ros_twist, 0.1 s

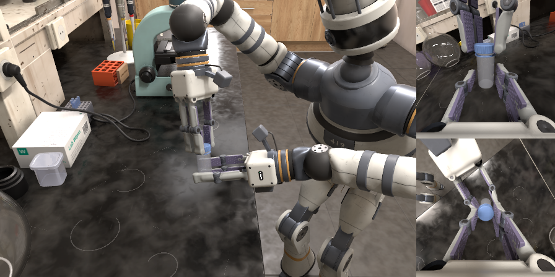R 501 -106 157, 16 30 -94, 98 7 19, 31. L 512 -85 94, 58 -78 -24, -81 -50 -30, 42. Camera 866 307 539, -56 -61 -56, -73 69 -1

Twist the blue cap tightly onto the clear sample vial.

right_twist: {linear: {x: 0.031, y: -0.044, z: -0.009}, angular: {x: 0.00, y: 0.00, z: 0.00}}
right_gripper: {position: 0.000}
left_twist: {linear: {x: -0.049, y: 0.054, z: 0.019}, angular: {x: 0.00, y: 0.00, z: 0.00}}
left_gripper: {position: 0.075}
